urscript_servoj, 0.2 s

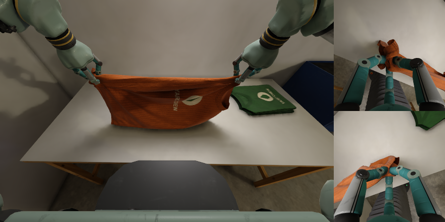R joints 107 53 -78 106 -131 124 -21, 512 -291 1134, 31 0 -95, -82 -50 -27, 5, tips 0 -12 145, 8 3 143, -10 5 143. L joints 127 52 -107 107 -111 103 -9, 507 286 1133, 30 0 -95, 83 -49 26, 7, tips 0 12 144, 10 -5 143, -10 -6 144. Torso joints 354. Base. Head 0 48. Camera 105 0 1387, 67 0 -75, 0 -100 0
servoj([1.8639, 0.9319, -1.3693, 1.8548, -2.2938, 2.1681, -0.3619]) # right
rq_move(246) # right
set_thumb([0.000, -0.012, 0.145]) # right
set_index([0.008, 0.003, 0.143]) # right
set_middle([-0.010, 0.005, 0.143]) # right
servoj([2.2193, 0.9133, -1.8704, 1.8707, -1.9422, 1.7903, -0.1561]) # left
rq_move(243) # left
set_thumb([0.000, 0.012, 0.144]) # left
set_index([0.010, -0.005, 0.143]) # left
set_middle([-0.010, -0.006, 0.144]) # left
set_torso([0.354])
set_base([0.000, 0.000, 0.0000])
set_head([0.0008, 0.8365])

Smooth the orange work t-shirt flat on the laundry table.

servoj([1.8994, 0.9034, -1.3701, 1.7911, -2.3103, 2.1548, -0.3923]) # right
rq_move(240) # right
set_thumb([0.000, 0.006, 0.133]) # right
set_index([-0.013, -0.008, 0.127]) # right
set_middle([0.013, -0.007, 0.127]) # right
servoj([2.2382, 0.8927, -1.8573, 1.8147, -1.9572, 1.7790, -0.1819]) # left
rq_move(244) # left
set_thumb([0.000, -0.005, 0.134]) # left
set_index([-0.012, 0.007, 0.128]) # left
set_middle([0.012, 0.007, 0.127]) # left
set_base([0.000, 0.000, 0.0001])
set_head([-0.0008, 0.8359])
